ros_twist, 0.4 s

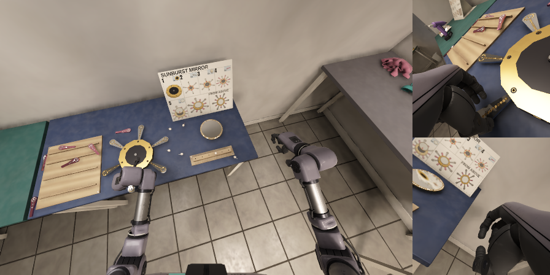R 470 -351 134, 13 3 -99, 96 25 14, 4, tips 15 33 108, 22 60 110, 5 43 74, -11 40 66, -27 38 60. L 308 402 29, -4 -2 -100, 2 -100 2, 34, tips 15 -22 125, 23 -72 125, 5 -71 125, -11 -40 66, -27 -38 59. Base. Head 0 66. Camera 220 0 786, 41 0 -91, 0 -100 0

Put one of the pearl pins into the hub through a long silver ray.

right_twist: {linear: {x: 0.000, y: 0.000, z: 0.000}, angular: {x: 0.00, y: 0.00, z: 0.00}}
right_gripper: {position: 0.004}
right_thumb: {thumb_x: 0.000, thumb_y: 0.000, thumb_z: 0.000}
right_index: {index_x: 0.000, index_y: 0.000, index_z: 0.000}
right_middle: {middle_x: 0.000, middle_y: 0.000, middle_z: 0.000}
right_ring: {ring_x: 0.000, ring_y: 0.000, ring_z: 0.000}
right_little: {little_x: 0.000, little_y: 0.000, little_z: 0.000}
left_twist: {linear: {x: 0.000, y: -0.001, z: 0.064}, angular: {x: 0.00, y: 0.00, z: 0.00}}
left_gripper: {position: 0.035}
left_thumb: {thumb_x: 0.000, thumb_y: 0.000, thumb_z: 0.000}
left_index: {index_x: 0.000, index_y: 0.000, index_z: 0.000}
left_middle: {middle_x: 0.000, middle_y: 0.000, middle_z: 0.000}
left_ring: {ring_x: 0.000, ring_y: 0.000, ring_z: 0.000}
left_little: {little_x: 0.000, little_y: 0.000, little_z: 0.000}
cmd_vel: {linear: {x: 0.000, y: 0.000}, angular: {z: 0.000}}
head: {pan: 0.00, tilt: 0.00}
